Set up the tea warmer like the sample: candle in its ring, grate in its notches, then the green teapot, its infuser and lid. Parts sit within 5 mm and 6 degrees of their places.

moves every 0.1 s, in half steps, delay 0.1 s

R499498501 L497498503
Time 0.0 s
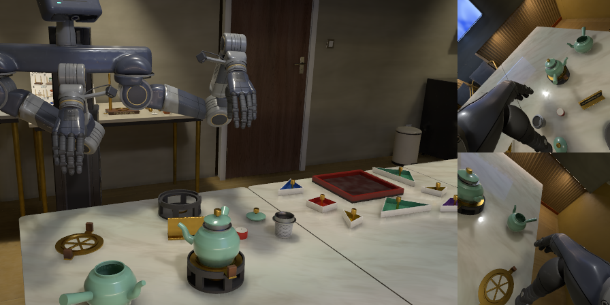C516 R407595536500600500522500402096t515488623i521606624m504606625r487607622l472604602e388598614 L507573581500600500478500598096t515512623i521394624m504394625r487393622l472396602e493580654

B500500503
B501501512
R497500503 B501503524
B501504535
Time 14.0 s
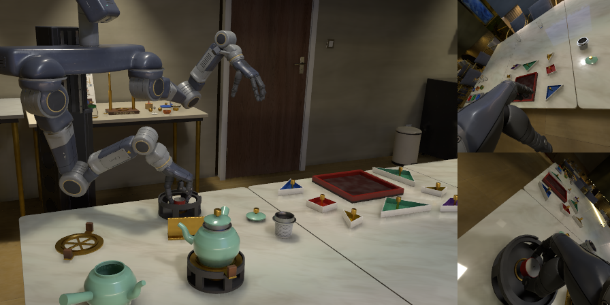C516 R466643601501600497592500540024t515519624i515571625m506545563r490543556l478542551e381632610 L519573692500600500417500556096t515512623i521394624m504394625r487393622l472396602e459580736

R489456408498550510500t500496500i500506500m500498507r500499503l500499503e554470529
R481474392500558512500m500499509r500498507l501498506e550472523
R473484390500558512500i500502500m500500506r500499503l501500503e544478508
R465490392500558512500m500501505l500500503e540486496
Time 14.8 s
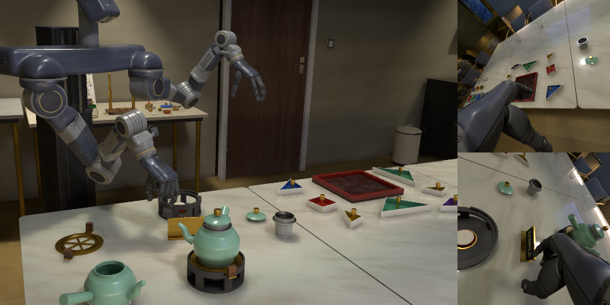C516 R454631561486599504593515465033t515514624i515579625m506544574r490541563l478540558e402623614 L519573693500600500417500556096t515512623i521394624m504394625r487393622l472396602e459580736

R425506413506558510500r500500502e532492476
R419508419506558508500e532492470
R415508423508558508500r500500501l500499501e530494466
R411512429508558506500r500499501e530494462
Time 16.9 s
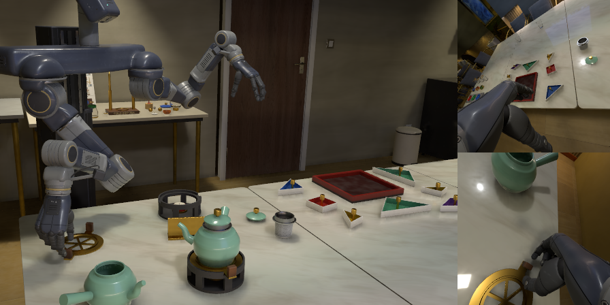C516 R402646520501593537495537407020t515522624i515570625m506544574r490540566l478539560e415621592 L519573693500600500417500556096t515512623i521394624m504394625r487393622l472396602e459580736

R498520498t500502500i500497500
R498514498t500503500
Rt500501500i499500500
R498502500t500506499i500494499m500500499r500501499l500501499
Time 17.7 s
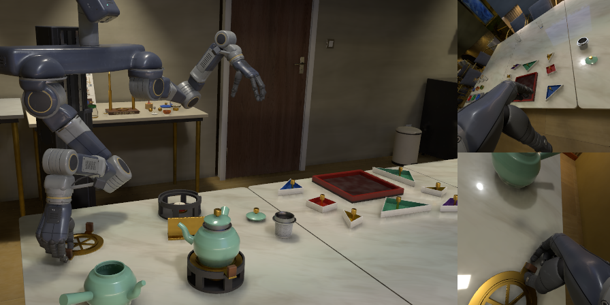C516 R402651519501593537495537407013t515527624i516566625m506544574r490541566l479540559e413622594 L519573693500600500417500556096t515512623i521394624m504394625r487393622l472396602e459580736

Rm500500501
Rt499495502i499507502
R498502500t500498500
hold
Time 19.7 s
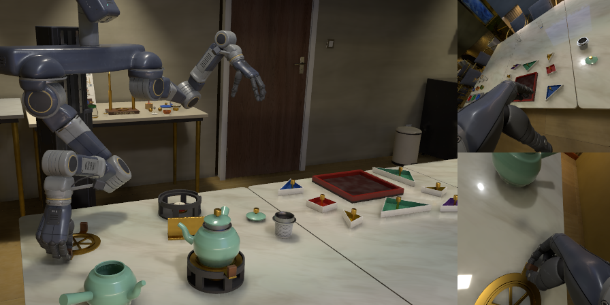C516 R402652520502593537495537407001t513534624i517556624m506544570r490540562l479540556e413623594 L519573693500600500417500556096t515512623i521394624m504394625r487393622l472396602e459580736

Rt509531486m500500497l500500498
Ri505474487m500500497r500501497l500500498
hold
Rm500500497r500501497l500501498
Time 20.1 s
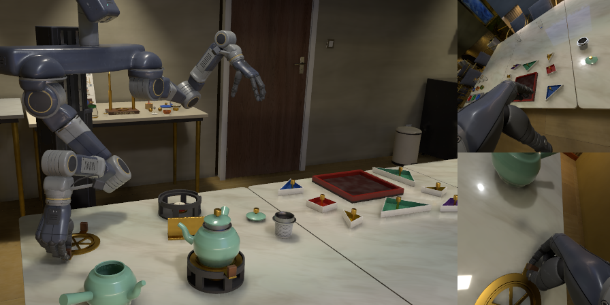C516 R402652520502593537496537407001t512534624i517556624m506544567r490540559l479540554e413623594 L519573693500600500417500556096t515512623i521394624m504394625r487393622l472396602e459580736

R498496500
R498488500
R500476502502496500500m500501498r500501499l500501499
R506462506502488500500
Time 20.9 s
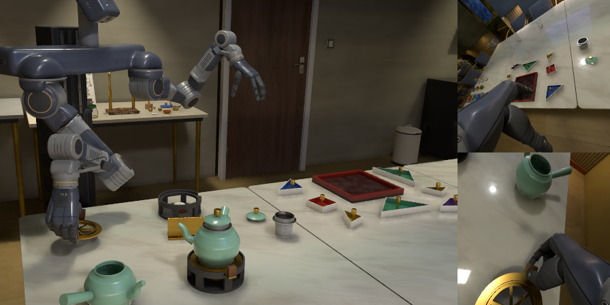C516 R407641525495593536513537408002t514534624i517556625m506545563r490542556l478542551e415621594 L519573692500600500417500556096t515512623i521394624m504394625r487393622l472396602e459580736

R559470561504458500500e541438566
R559476563504458500500e531436574
R559478565504460500500e509456568
R559480565504460500500e491476560
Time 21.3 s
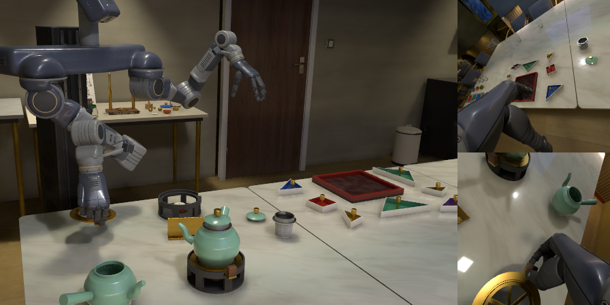C516 R420635539484593534541538417002t515534624i517556625m506545563r490542556l478542551e422609609 L519573693500600500417500556096t515512623i521394624m504394625r487393622l472396602e459580736

R559484565504458500500e491468562
R561484565504458500500e489466558
R561486565504460502500e480482548
R561488565502460502500e476490540
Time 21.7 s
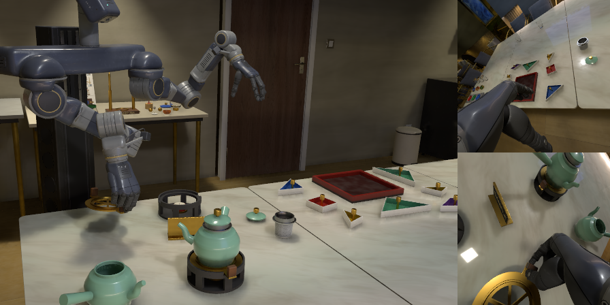C516 R433632554474592528565538434002t515534624i517556625m506545563r490542556l478542551e419602623 L519573693500600500417500556096t515512623i521394624m504394625r487393622l472396602e459580736

R559490567502458500500e476492534
R559490567504458500500e480494528
R561490567502458500500t508531486r500501500e484490522
R561492567502458500500e488488520
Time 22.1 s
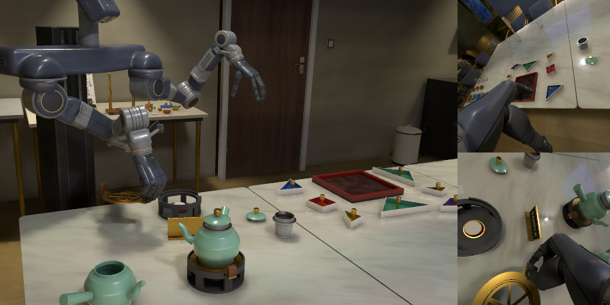C516 R447630568466592518582538458002t515534624i517556625m506545563r490542556l478542551e413601630 L519573693500600500417500556096t515512623i521394624m504394625r487393622l472396602e459580736

R559494567502460502500e492488516
R559494565502460502500e498488512
R559494565502460500500e500486512
R559496567502460500500e502486508
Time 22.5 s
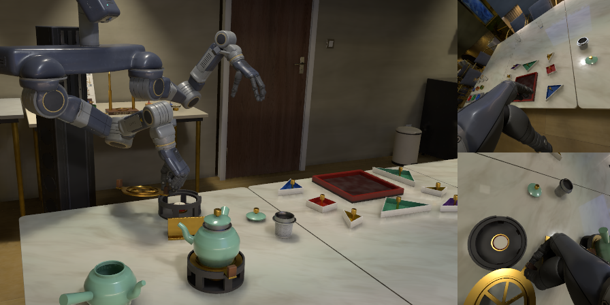C516 R460629583462592507591539486002t519534624i517556625m506545563r490543556l478542551e411599634 L519573693500600500417500556096t515512623i521394624m504394625r487393622l472396602e459580736

R559498569502458502500e506486504
R559500567502458502500t501530486e510484504
R557500563502460500500e512484502
R551502561500464500500e514486498
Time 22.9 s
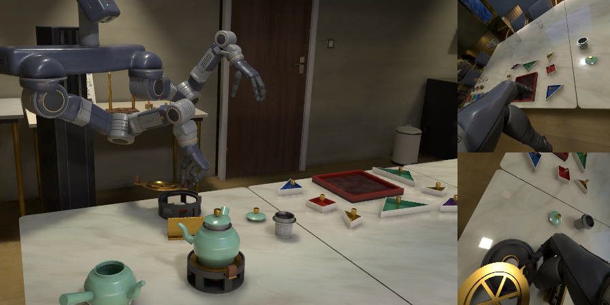C516 R474629598461592495591539516002t521534624i516557625m506545563r490543556l478542551e412596635 L519573693500600500417500556096t515512623i521394624m504394625r487393622l472396602e459580736

R545504554500468500500e514486496
R534508542502474500500t499530486e514488494
R524508528502482500500
R514506518500488502500
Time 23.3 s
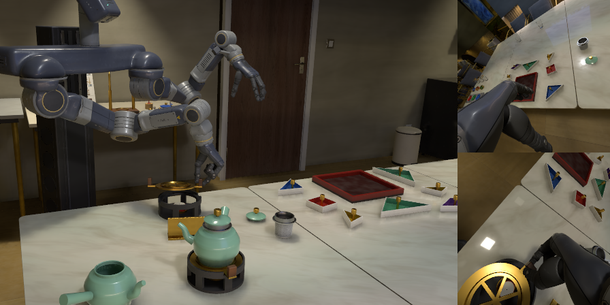C516 R483631608464592486585539536002t521535624i516557625m506545563r490543556l478542551e414593635 L519573693500600500417500556096t515512623i521394624m504394625r487393622l472396602e459580736

R504502508500494502500
R500498502
Rt499529486
R496496500500500502500
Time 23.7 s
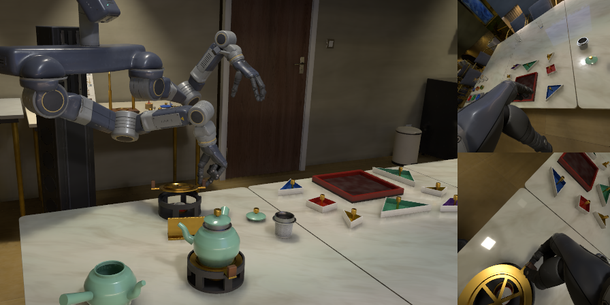C516 R485632610464592485583539539002t520535624i516557625m506545563r490543556l478542551e415593634 L519573693500600500417500556096t515512623i521394624m504394625r487393622l472396602e459580736

hold
R498498500500498502500
R498500500502494502500
R496500500504490502500
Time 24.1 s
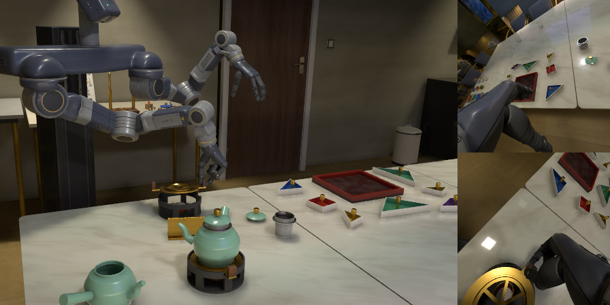C516 R485632610464592485583539541002t518534624i516557625m506545563r490543556l478542551e415593634 L519573693500600500417500556096t515512623i521394624m504394625r487393622l472396602e459580736

R496502500506486502500
R496502500508484502500
R496500500506486502500
R498500500504492502500
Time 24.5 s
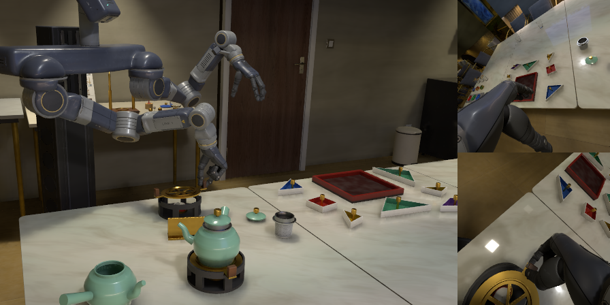C516 R485633610466593486578537551002t516534624i516557625m506545563r490543556l478542551e417593633 L519573693500600500417500556096t515512623i521394624m504394625r487393622l472396602e459580736

R498502500
R496504500
R496506500
R498504500
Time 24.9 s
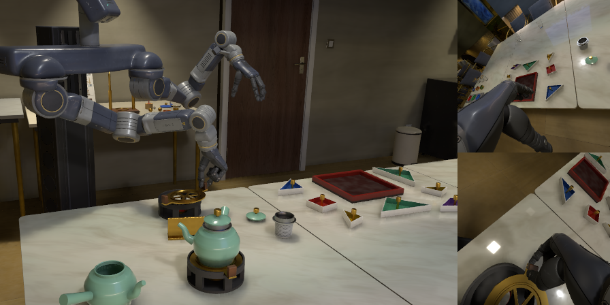C516 R485635610466593487576536554001t512535623i517557625m506545563r490543556l478542551e417593632 L519573693500600500417500556096t515512623i521394624m504394625r487393622l472396602e459580736

R498500500498500500500
hold
hold
R498496498498502502500t508529487i505473486
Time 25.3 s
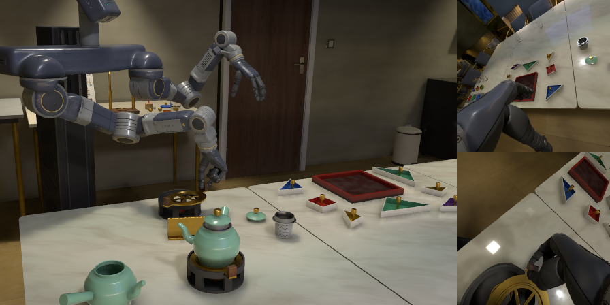C516 R485635610466593487576536554001t512535623i517557625m506545563r490543556l478542551e417594632 L519573693500600500417500556096t515512623i521394624m504394625r487393622l472396602e459580736

R498494498498504502500
R498494500498508502500
R496494500500510502500
R496496500500514502500t508530486
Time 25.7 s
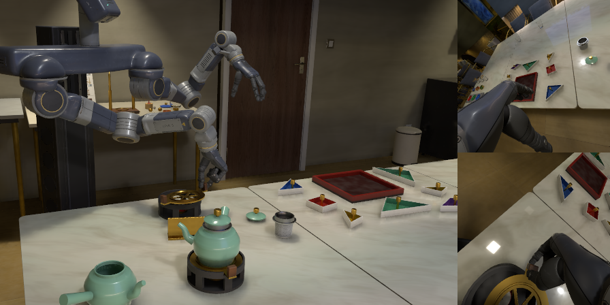C516 R485635610465593488578536550002t513534624i516557625m506545563r490543556l478542551e417594632 L519573692500600500417500556096t515512623i521394624m504394625r487393622l472396602e459580736

R498496500500516504500
R498496498500518504500e502490504
R498496498500520504500
R498496500500520504500
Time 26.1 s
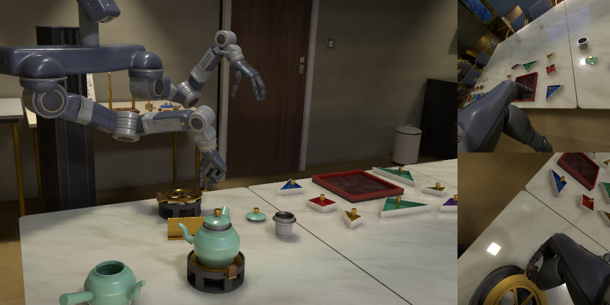C516 R485635610462592494584537540002t513534624i516557625m506545563r490543556l478542551e417593633 L519573692500600500417500556096t515512623i521394624m504394625r487393622l472396602e459580736

R498496498500520506500
R498498498500518504500
R496498498500516504500t509530486
R496498500500514504500
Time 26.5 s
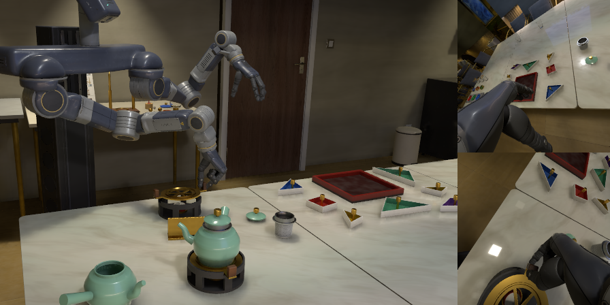C516 R485635610459591501588539528002t513534624i516557625m506545563r490543556l478542551e417592633 L519573693500600500417500556096t515512623i521394624m504394625r487393622l472396602e459580736

R498498500500512504500
R498498500498508502500
R498498498498504502500
R496498500500502502500
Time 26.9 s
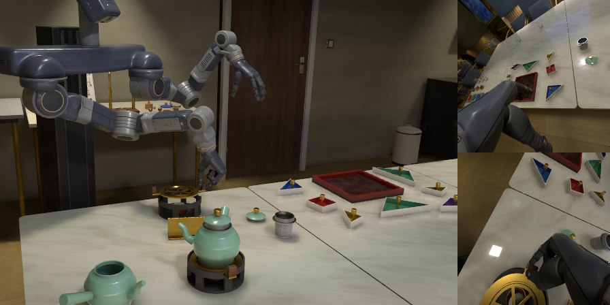C516 R485635610459591504589540521002t515534624i516557625m506545563r490543556l478542551e416592633 L519573693500600500417500556096t515512623i521394624m504394625r487393622l472396602e459580736

hold
hold
hold
hold
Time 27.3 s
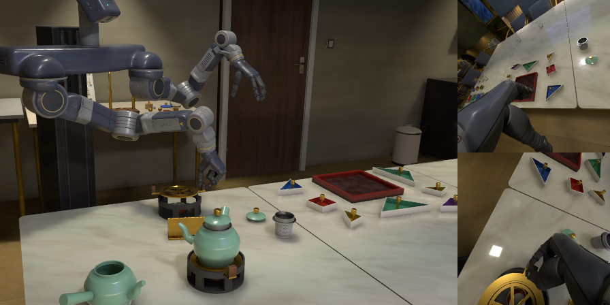C516 R485635610458591505589540521002t515534624i516557625m506545563r490543556l478542551e416593634 L519573693500600500417500556096t515512623i521394624m504394625r487393622l472396602e459580736

hold
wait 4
R498496498500498502500
R498496498502496502500
R498498500502494502500
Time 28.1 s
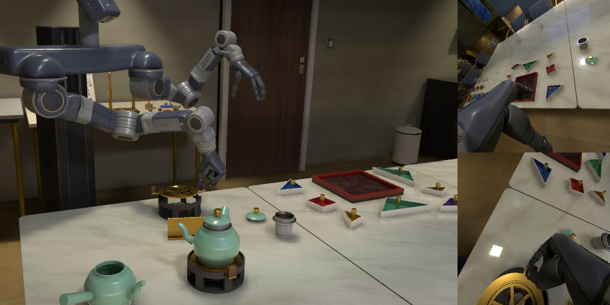C516 R485635610458591504589540522002t515534624i516557625m506545563r490543556l478542551e416593633 L519573693500600500417500556096t515512623i521394624m504394625r487393622l472396602e459580736

R498498500502490502500
R498498498504488502500
R500498498506486502500
R498498500504488502500
